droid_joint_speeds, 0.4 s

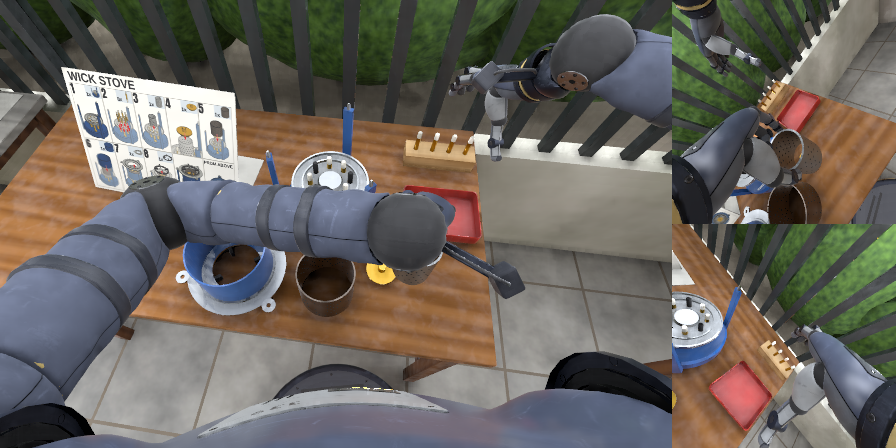R joints 78 69 -79 117 60 -64 46, 529 -281 326, 0 0 -100, 99 13 0, 96, tips 15 -34 109, 21 126 110, 4 127 111, -13 128 107, -30 122 87. L joints 60 -1 -84 117 29 -96 68, 331 -159 273, 0 0 -100, -79 61 0, 41, tips 15 -8 125, 15 -83 125, 6 -45 62, -10 -43 56, -22 -42 51. Torso joints 782. Base. Head -5 60. Camera 117 -6 737, 50 -4 -87, -9 -100 0

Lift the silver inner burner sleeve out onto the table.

[0.00, 0.00, 0.00, 0.00, -0.01, 0.00, 0.00, 0.00, 0.000, 0.000, 0.000, 0.000, 0.000, 0.000, 0.000, 0.000, 0.000, 0.000, 0.000, 0.000, 0.000, 0.000, 0.000, -0.48, 0.00, -0.35, -0.26, -0.58, 0.28, 0.00, 0.73, 0.000, 0.000, 0.000, 0.000, 0.000, 0.000, 0.000, 0.000, 0.000, 0.000, 0.000, 0.000, 0.000, 0.000, 0.000, 0.002, 0.000, 0.000, 0.000, 0.00, 0.00]
